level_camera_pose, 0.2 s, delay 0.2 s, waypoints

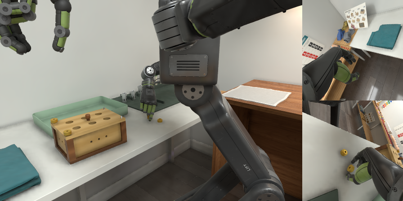R -22 415 1012, -16 99 -2, 15 0 -99, 22, tips 15 22 124, 15 73 125, 7 44 74, -10 40 66, -21 39 60. L -163 15 332, -1 100 0, 99 1 12, 34, tips 15 -22 124, 23 -71 125, 7 -71 125, -10 -41 66, -21 -39 60. Base. Camera 1192, -1 31 95, 100 3 0
R495604503484599498515500401022t500500500i500500500m500500500r500500500l500500500 L459504333499600500599501512034t500500500i500500500m500500500r500500500l500500500 B500500500

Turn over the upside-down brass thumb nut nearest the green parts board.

R495604503458590493516500401021t500499500m500499499 Li501500500
